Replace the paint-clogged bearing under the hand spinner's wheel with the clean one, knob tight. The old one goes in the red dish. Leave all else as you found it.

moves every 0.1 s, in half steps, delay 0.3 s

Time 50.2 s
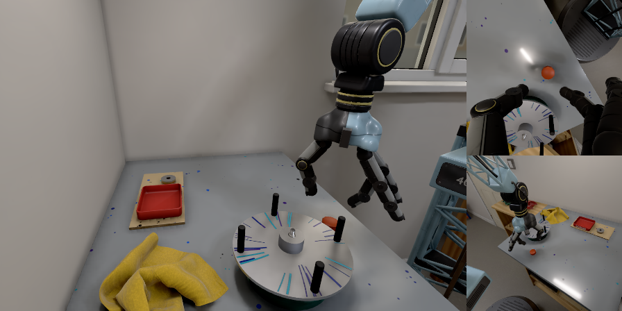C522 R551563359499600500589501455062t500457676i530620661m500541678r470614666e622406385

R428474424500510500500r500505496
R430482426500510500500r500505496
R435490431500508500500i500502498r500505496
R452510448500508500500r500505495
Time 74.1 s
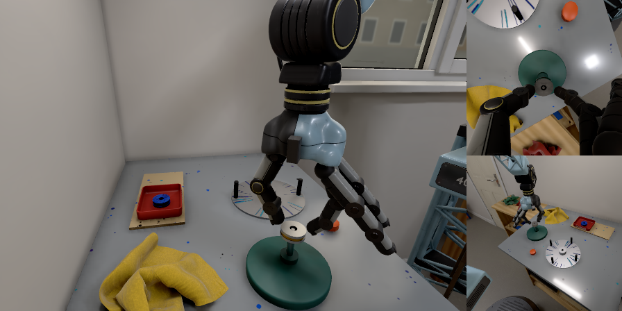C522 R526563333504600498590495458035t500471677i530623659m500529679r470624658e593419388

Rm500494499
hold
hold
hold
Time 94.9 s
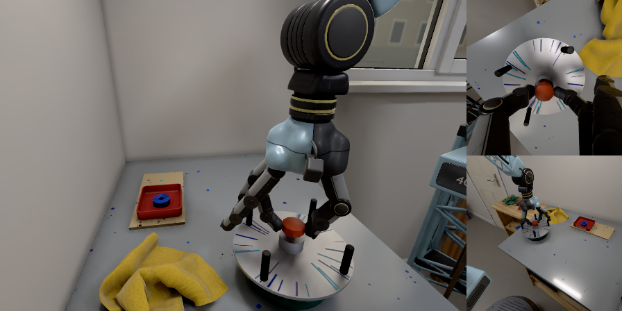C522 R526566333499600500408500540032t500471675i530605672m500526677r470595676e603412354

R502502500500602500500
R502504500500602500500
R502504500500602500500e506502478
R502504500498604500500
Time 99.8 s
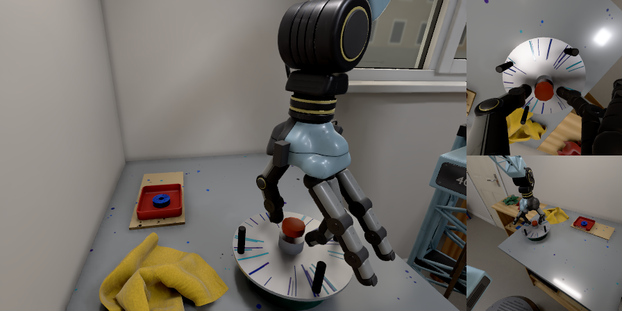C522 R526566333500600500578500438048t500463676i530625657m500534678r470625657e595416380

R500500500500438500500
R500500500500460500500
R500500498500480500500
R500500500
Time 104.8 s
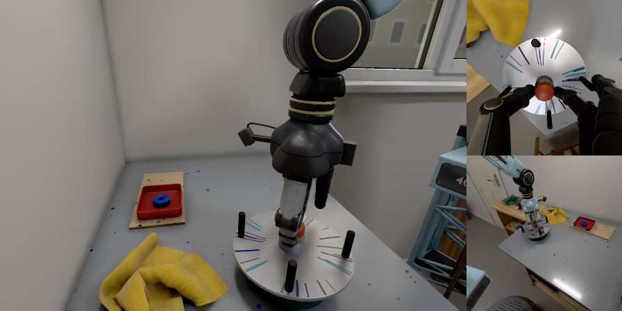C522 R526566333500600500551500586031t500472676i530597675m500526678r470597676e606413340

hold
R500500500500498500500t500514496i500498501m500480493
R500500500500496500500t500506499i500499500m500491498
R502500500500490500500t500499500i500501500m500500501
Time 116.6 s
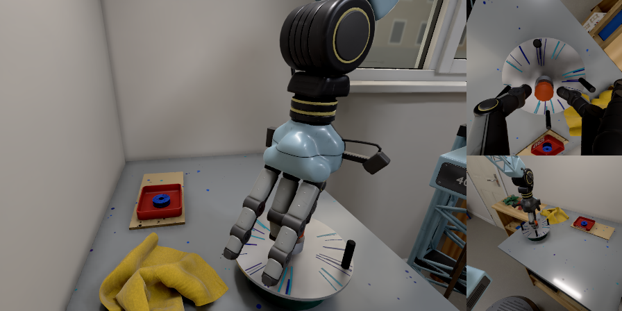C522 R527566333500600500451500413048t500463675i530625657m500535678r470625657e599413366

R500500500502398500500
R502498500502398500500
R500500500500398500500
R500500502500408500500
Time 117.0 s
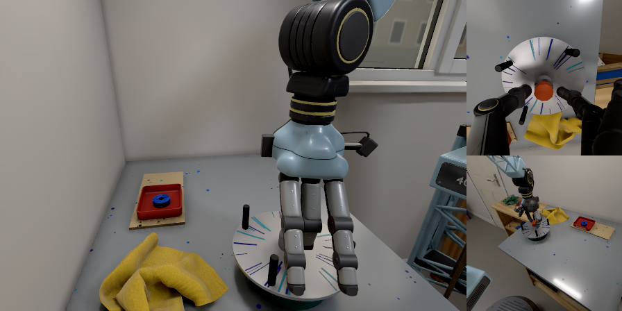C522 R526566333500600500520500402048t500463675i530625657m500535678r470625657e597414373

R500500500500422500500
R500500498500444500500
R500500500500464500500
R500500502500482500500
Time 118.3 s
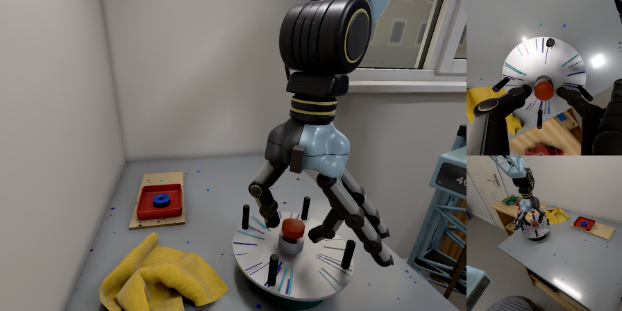C522 R526566333500600500590500456048t500463675i530625657m500535678r470625657e594417383

Rt500505500m500494500
Rt500505500
R500500500500502500500t500500499m500499500
R500500500500506500500t500506498i500497502m500491497r500498502
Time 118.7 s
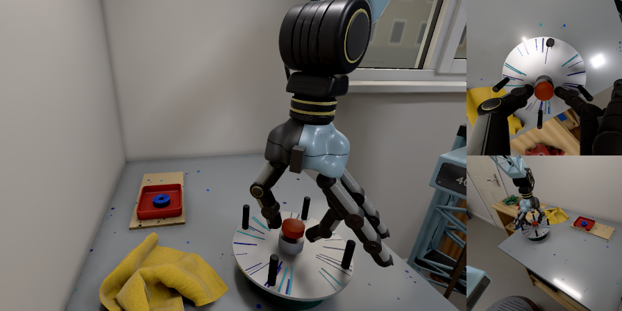C522 R526566333500600500590500456038t500468676i530625657m500529678r470625657e594417383

R500500500500516500500t500511497i500493506m500482494r500494505e498502500
R500500500500536500500t500516495i500493506m500476491r500493506
R500498500500558500500i500492506r500493506
R500498500500578500500t500516495i500492506m500476491r500492506
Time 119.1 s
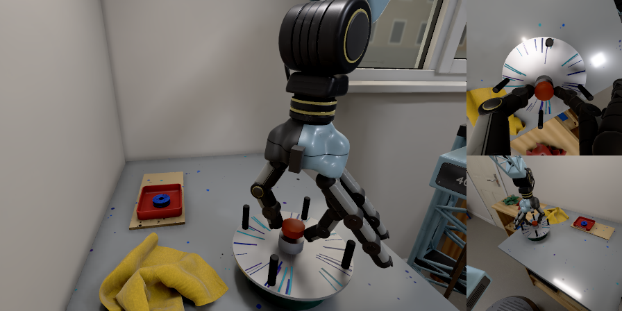C522 R526566333500600500587500451033t500470676i530622659m500526678r470623659e594417382

R500498500500594500500i500492506r500492506
R500498500500600500500i500492505r500492506
R502498500500600500500t500515495i500492505r500492505
R502498500500600500500i500492505
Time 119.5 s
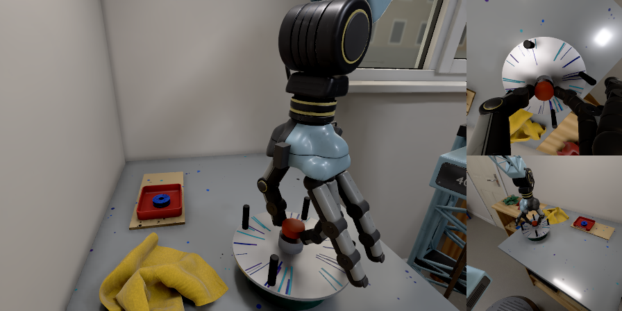C522 R526567333500600500552500415032t500471675i530613666m500526678r470613666e596415376

R502498500500602500500i500492505r500497502
R502498500500602500500i500492505r500496502
R502498500498600500500
R502498500498600500500
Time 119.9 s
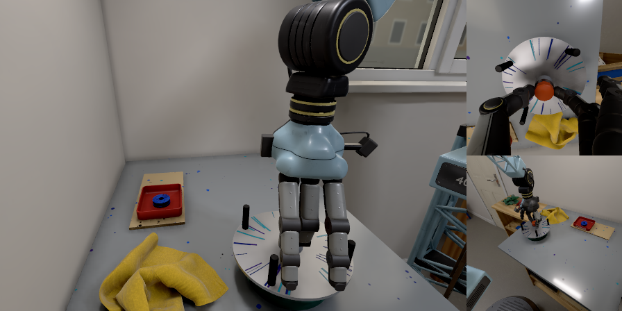C522 R526567333500600500492500400032t500471675i530605672m500526678r470605671e598414370

R502498500500600500500i500499500r500497501
R502498498500600500500r500496502
R502498498500600500500
R502498500500602500500i500498501r500496502
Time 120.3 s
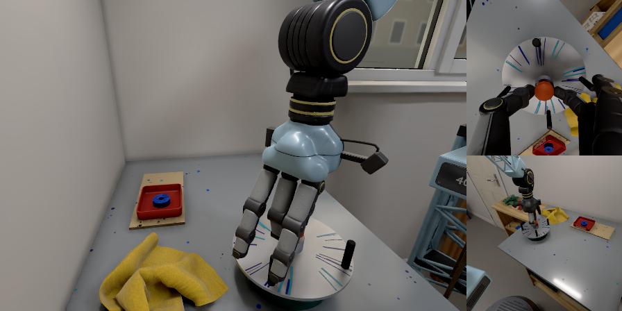C522 R526567333500600500423500436032t500471675i530598675m500526678r470601674e600413362

R502498500500602500500
R502498498500600500500
R502498498498600500500e506500480
R502498498498600500500
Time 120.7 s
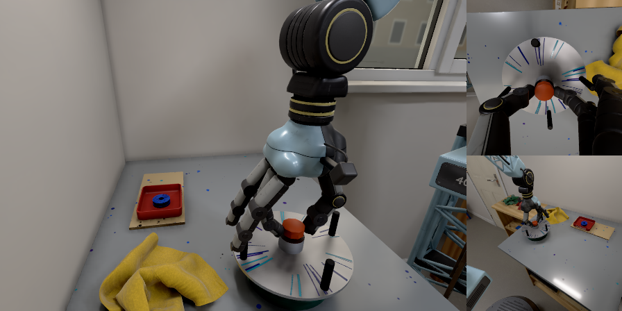C522 R526567333500600500400500494031t500471675i530598675m500526678r470597675e602412357

R502498500500602500500i500498501r500498500
R500498498500602498500
R500498498500600498500
R500498500500600500500
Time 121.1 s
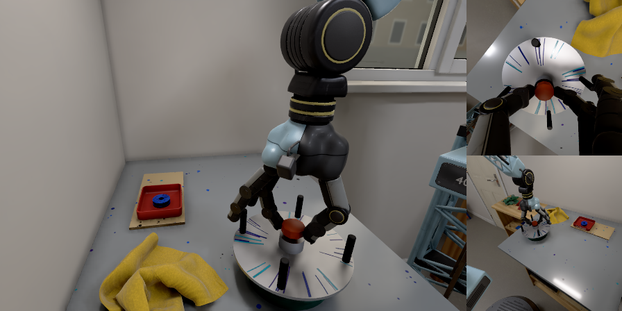C522 R526567333500600500426500568031t500471675i530598675m500526678r470596676e603412351

R502498498500600500500
R502498498500602500500
R500498500500602500500
R500498500500600500500
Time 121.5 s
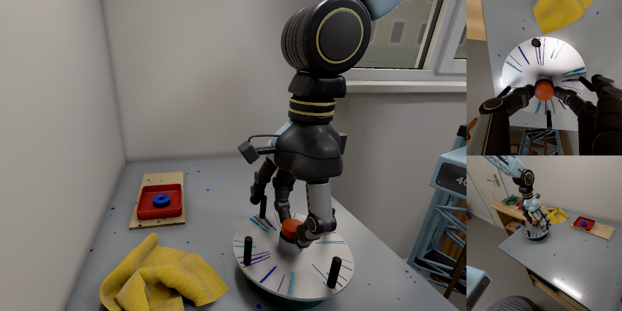C522 R526567333500600500488500599031t500471675i530597676m500526678r470594676e605412345

R500498500500592500500
R500498500500582500500
R500498500500562500500
R502498500500542500500
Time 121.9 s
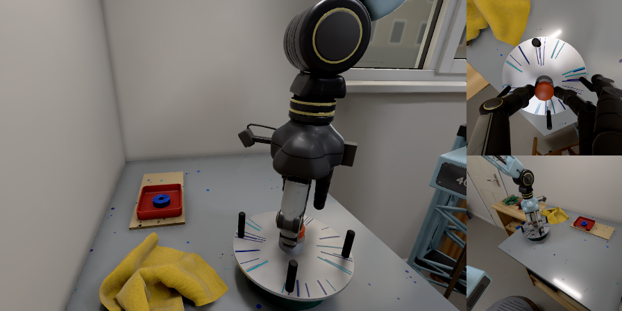C522 R526567333500600500548500588031t500471675i530597676m500526678r470594676e606413340

R502498500500522500500
hold
hold
Rt500514496m500479493
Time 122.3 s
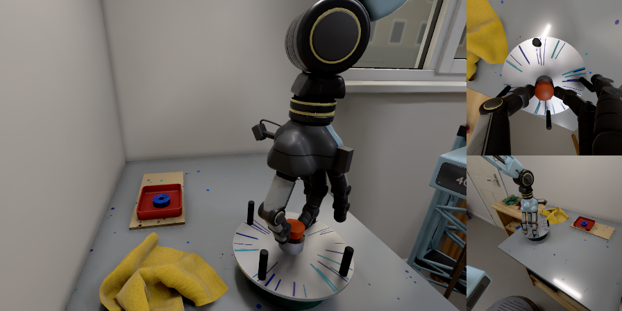C522 R526567333500600500579500562031t500471675i530596676m500526678r470594676e607413335

R500498500500496500500t500506498m500490497
R500498500500490500500t500499500m500500501e499498512
R500498500500480500500m500501500
R500498500500460500500t500499500
R500500500500440500500m500500499
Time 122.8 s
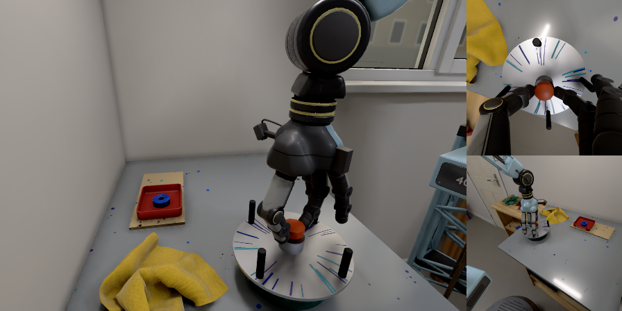C522 R526567333500600500579500562032t500471676i530596676m500526678r470594676e607413336

R500500500500422500500t500498500i500502499m500501500r500502499
R500500502500408500500t500495500i500507496m500505500r500507497
R500500500500402500500t500493500i500516491m500507500r500513494
R500500500500400500500t500495500i500516490r500522487
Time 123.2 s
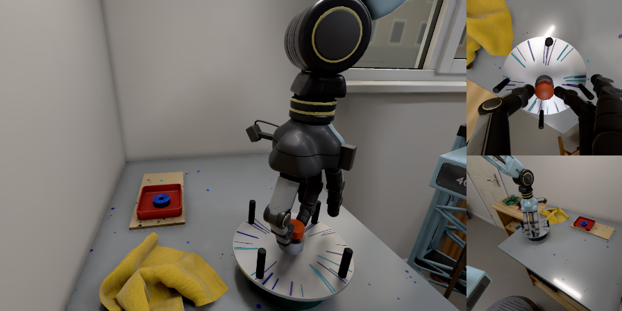C522 R526566333500600500555500583036t500469676i530596676m500529678r470594676e606413340

R500500500500400500500t500498500i500516489m500502500r500518488
R500498500500400500500i500514489r500516488
R500498500500402500500i500511492
R500500500500402500500r500506495
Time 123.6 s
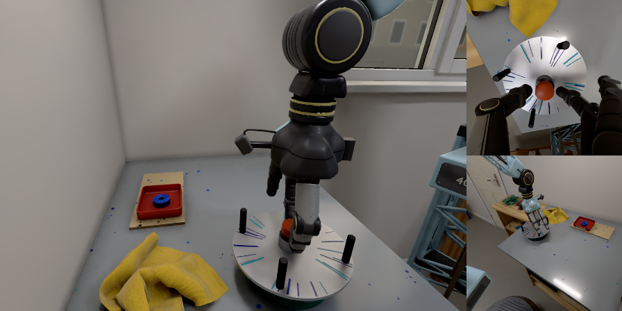C522 R526567333500600500489500599048t500463676i530611668m500535678r470612667e605412345

R502500500500402500500i500503497e491498535
R502500500500402500500
R500500502500402500500i500501499
R500500500500402500500
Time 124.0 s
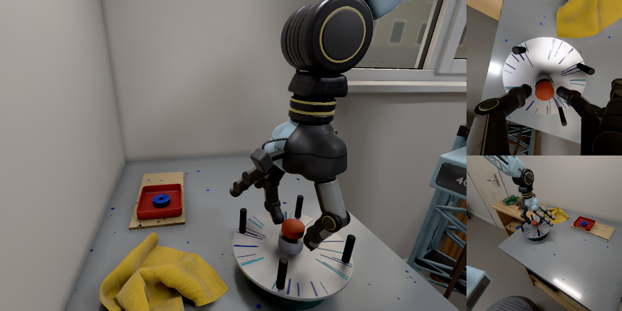C522 R526567333500600501428500569048t500463676i530624658m500535678r470623658e603412351

R500500500500400500500
R500500502500400500500
R500500500500402500500
R500500500500402500500
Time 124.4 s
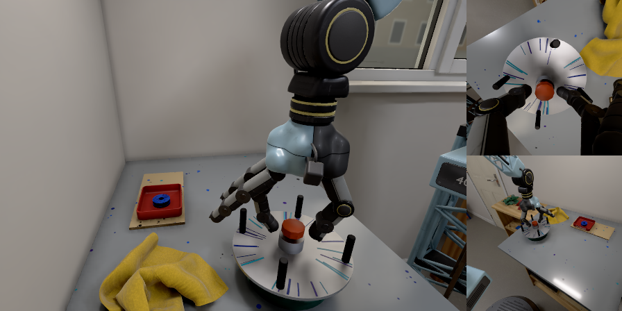C522 R526567333500600501400500506048t500463676i530625657m500535678r470624657e602412357

R500498500500402500500
R500500502500402498500
R500500500500402498500
R500500500500402500500
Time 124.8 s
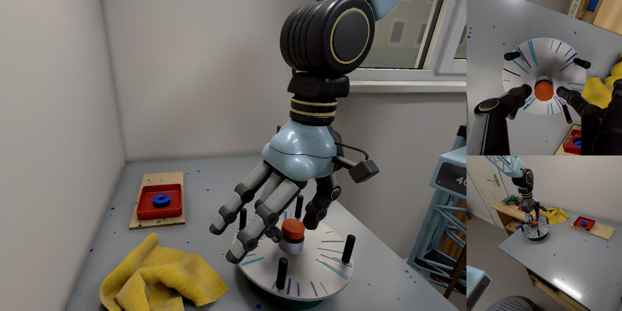C522 R527567333500600500420500440048t500463676i530625657m500535678r470624657e600412362

R500500500500400500500e489508539
R500500500500398500500
R498502502500398500500
R500500500500398500500
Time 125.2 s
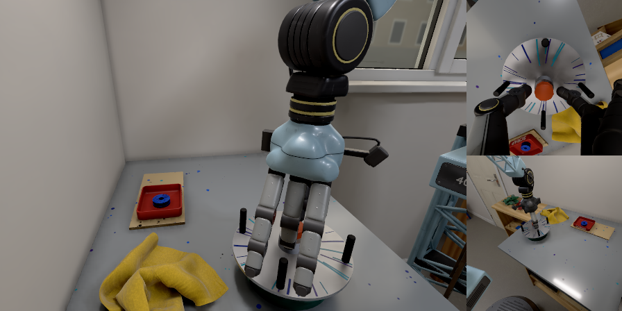C522 R526566333500600500469500405048t500463676i530625657m500535678r470624657e599413367

R500500500500398500500
R500500500500408500500
R500500500500422500500
R500500500500444500500
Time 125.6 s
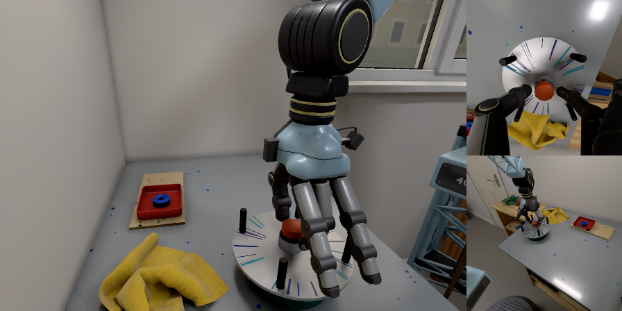C522 R526566333500600500540500409048t500463676i530625657m500534678r470624657e597415375

R500500500500464500500
R500500500500482500500
hold
R500500500
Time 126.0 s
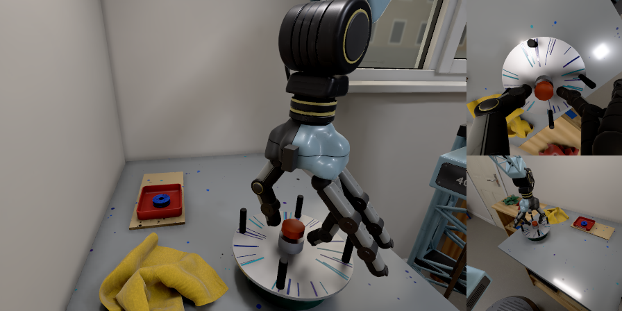C522 R526566333500600500585500447048t500463676i530625657m500534678r470624657e594417382

hold
hold
hold
hold
R500502500
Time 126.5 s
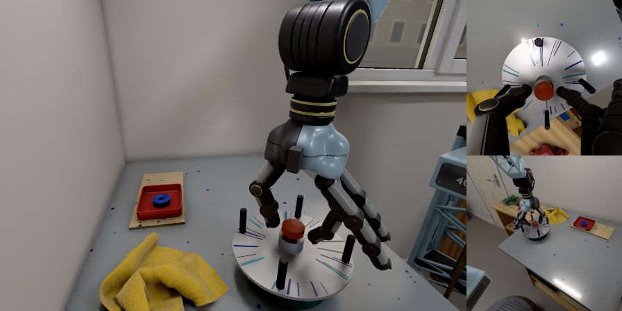C522 R526567333500600500587500451048t500463676i530625657m500534678r470624657e594417382

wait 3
Rt500501500m500498500
R500500500500502500500t500505500m500495500
Rm500495500
Rt500505500m500495500
Rt500505500m500495500
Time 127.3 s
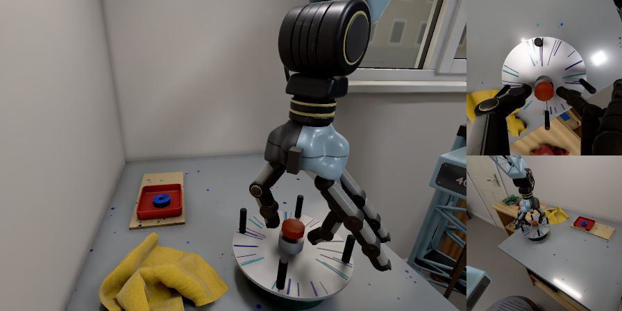C522 R526567333500600500587500451047t500464676i530625657m500534678r470624657e594417382

Rt500505500m500495500
Rt500500501m500495500
Rt500507498i500499501m500489496r500499501
R500500500500506500500t500521492i500494505m500468486r500495505
R500500500500516500500t500535484i500493506m500451472r500493506
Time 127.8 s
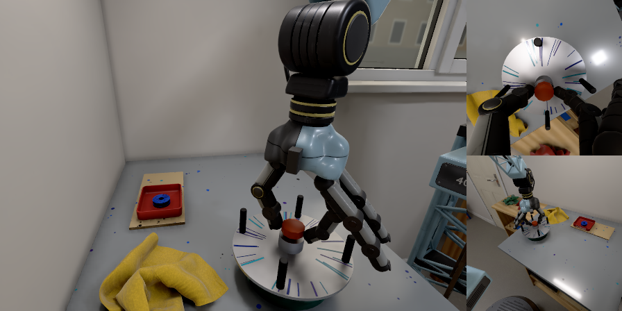C522 R526567333500600500587500450035t500469676i530625657m500527679r470624657e594417382

R500498500500536500500t500538481i500492506m500447467r500493506
R500496500500558500500i500492506m500447467r500492506
R500496498500580500500i500492506r500492506
R500496498500594500500t500536483i500492505r500492506
R500496500500602500500i500492505r500492505
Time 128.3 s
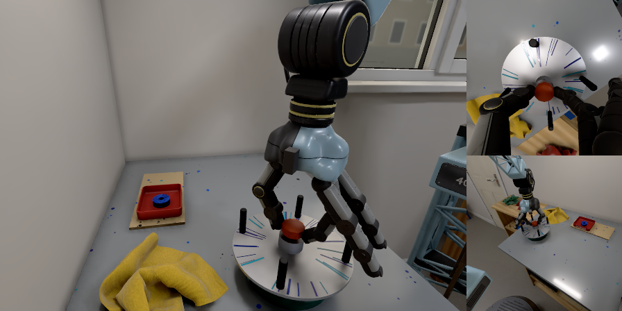C522 R526567333500600500577500436029t500472675i530617663m500525677r470618663e595416379

R500494500500604500500i500492505r500492505e514490469
R500494498500602500500i500492505
R500496500500602500500i500492505r500494503
R500494500500602502500i500492504
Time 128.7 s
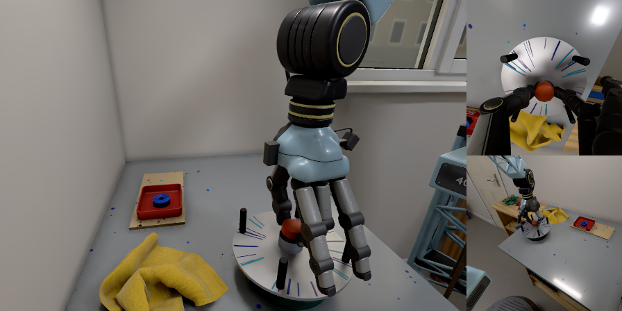C522 R526567333500600500521500402029t500473675i530608669m500525677r470608670e597415372

R500494500500600502500r500496502
R500494498500598500500r500495502
R500494500500598500500i500497501
R500494500500600500500
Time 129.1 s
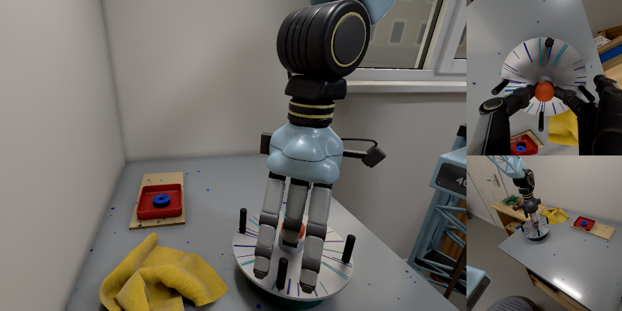C522 R526567333500600500451500413029t500472675i530598675m500525677r470601674e599413365

R500494500500600500500r500497501
R500494500500598500500
R500494500500598500500
R500494500500598500500
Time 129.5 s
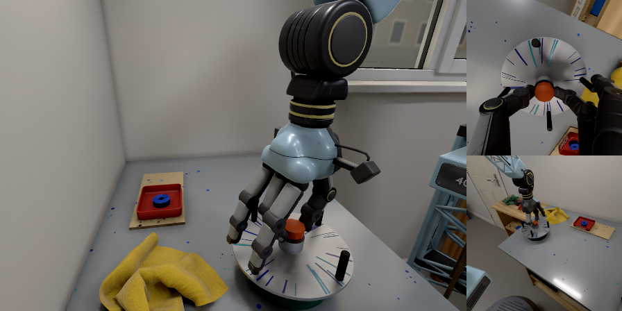C522 R526567333500600500406500465029t500472675i530596676m500525677r470596675e601413358

R500494500500598500500
R500494500500598500500
R500494500500598500500
R502494500500600500500
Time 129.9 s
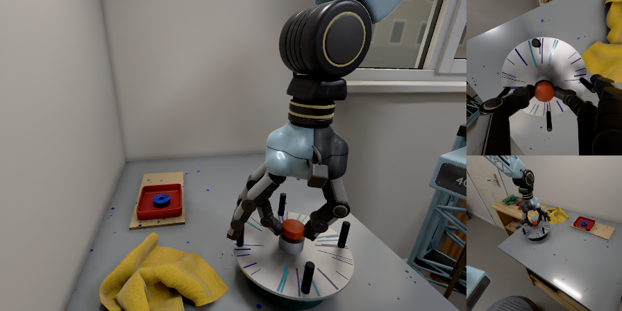C522 R526567333500600500406500533029t500472675i530595676m500525677r470594676e602412352

R502494500500600500500e508498481
R502494500500598500500
R502494500500596500500
R502494500500592500500
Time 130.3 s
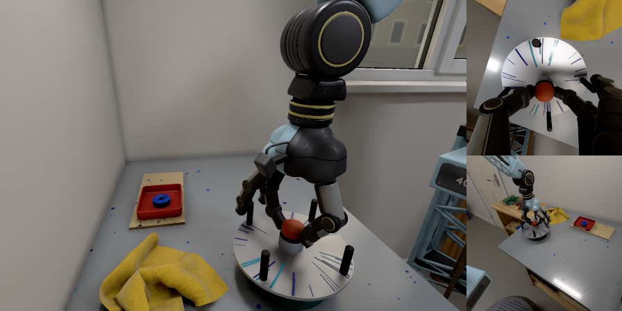C522 R526567333500600500442500582029t500472675i530595676m500525677r470594676e603413348

R502494500498582500500
R502494500498568500500
R502494500500556500500
R502496500500546500500
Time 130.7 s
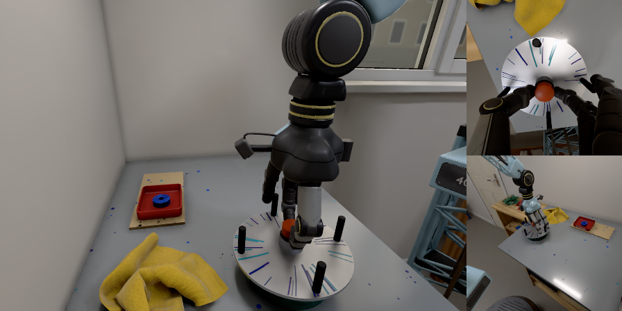C522 R526567333500600500506500600029t500473675i530595676m500525677r470594676e605413343

R502494500500536500500
R502494500500526500500
R502496500500518500500
hold
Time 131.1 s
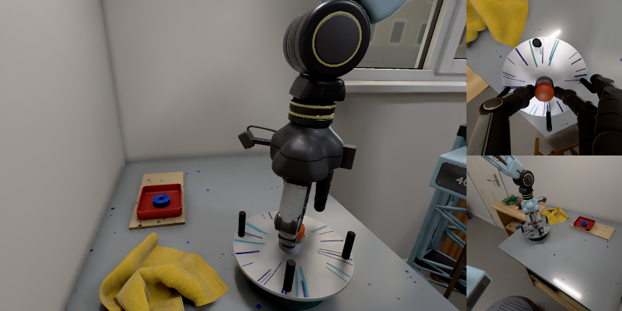C522 R526567333500600500546500589029t500473675i530595676m500525677r470594676e605413339

R502496500498508500500
hold
hold
R500496500
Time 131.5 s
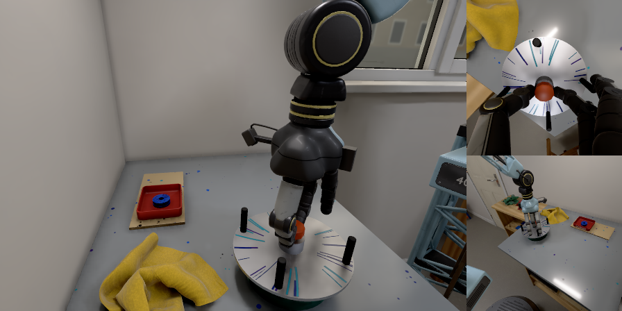C522 R526567333500600501555500584030t500472675i530595676m500525677r470594676e606413338

hold
R500494500
R500492500
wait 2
R500494500t500523491m500464484
R500496500500504500500t500504499m500493499
Rt500499500m500500501
Rm500500499
Rt500500499m500500499
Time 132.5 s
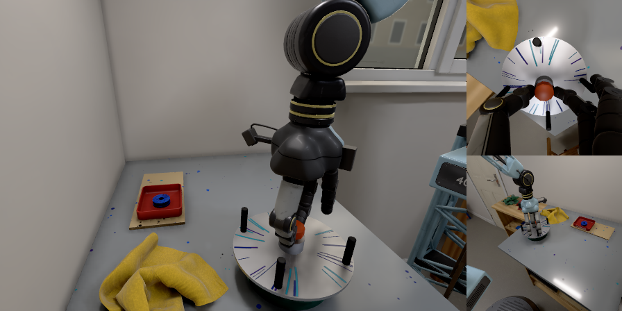C522 R527567333500600500555500583031t500472675i530595676m500526678r470594676e606413338

R502496500t500500499
R500476500t500497499m500502499
R502450502t500491500i500513493m500508499r500513493
R504424502t500487501i500517491m500513500r500520489
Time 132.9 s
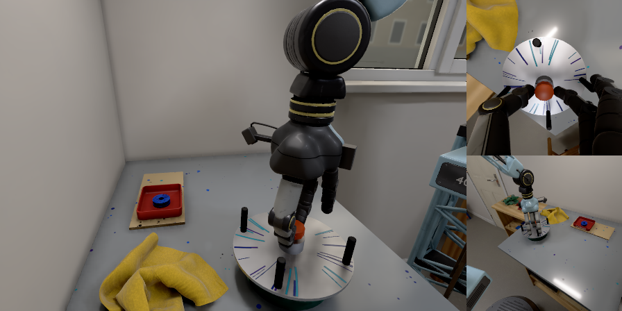C522 R526567333500600500556500583036t500469675i530595676m500528678r470594676e606413338

R508408503t500487501i500517490m500514500
R516402503t500487501i500515490m500512501r500515490
R524404506t500488500i500513490m500511500r500512491
R525416508t500488500i500510492m500511500r500510492
